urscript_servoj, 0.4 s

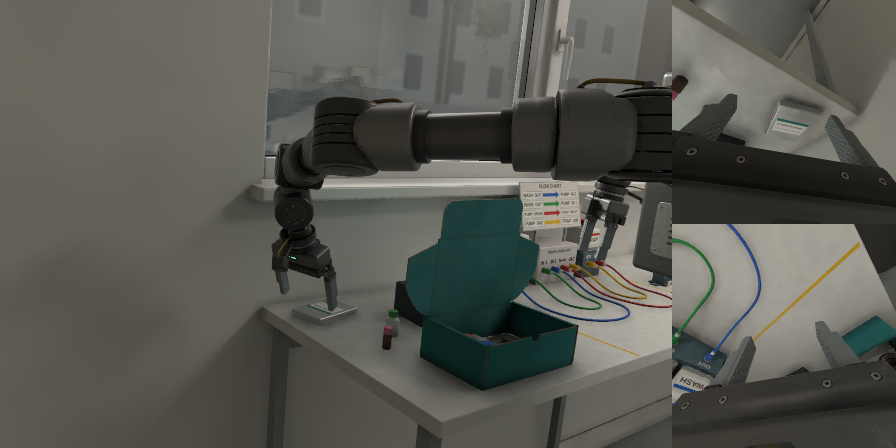R joints 107 27 -115 104 -61 10 96, 534 -172 982, 5 14 -99, -94 33 0, 75. L joints 84 53 -102 64 -55 17 48, 621 475 881, 25 -29 -93, 83 55 5, 110. Torso joints 761. Base. Camera -466 884 1248, 91 -38 -18, -38 -92 7
servoj([1.8719, 0.4746, -2.0135, 1.8177, -1.0638, 0.1705, 1.6783]) # right
rq_move(80) # right
servoj([1.4635, 0.9250, -1.7818, 1.1117, -0.9568, 0.3009, 0.8423]) # left
rq_move(0) # left
set_torso([0.761])
set_base([0.000, 0.000, 0.0000])

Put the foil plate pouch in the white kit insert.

servoj([1.8551, 0.3831, -1.9883, 1.7609, -1.0616, 0.1893, 1.6460]) # right
servoj([1.4625, 0.9367, -1.7791, 1.1171, -0.9576, 0.2991, 0.8439]) # left
set_base([0.005, 0.000, -0.0595])
